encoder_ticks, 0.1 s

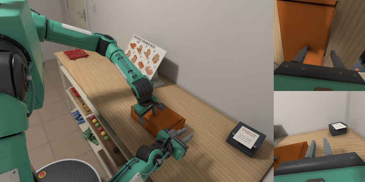R joints -7 37 -10 112 1 -15 34, 604 -322 962, 97 21 -13, 21 -98 -3, 24. L joints 70 0 -97 84 55 -85 13, 545 -119 896, 27 7 -96, -93 -24 -28, 73. Torso joints 733. Base. Camera 209 -625 1474, 38 73 -57, 90 -43 5
1968,2464,1936,3326,2064,1875,2440,24,2850,2049,947,3006,2674,1080,2196,73,733,0,0,2048

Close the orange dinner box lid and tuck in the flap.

1969,2465,1936,3326,2065,1874,2440,24,2846,2050,949,3003,2681,1083,2191,72,733,0,0,2048
